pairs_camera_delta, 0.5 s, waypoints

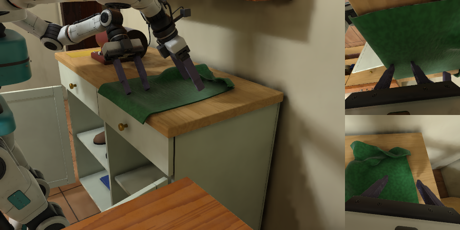R 65 -111 1010, 46 71 53, 35 41 -84, 102. L -115 -87 1030, 35 92 -14, 82 -24 52, 58. Camera 1226, 1 -91 -41

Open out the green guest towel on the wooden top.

R: position x=+17 y=-16 z=+50 rotation rx=+6.3 ry=-9.5 rz=-17.1 | L: position x=+0 y=+2 z=+1 rotation rx=+0.5 ry=-0.1 rz=+0.3 grip=+2
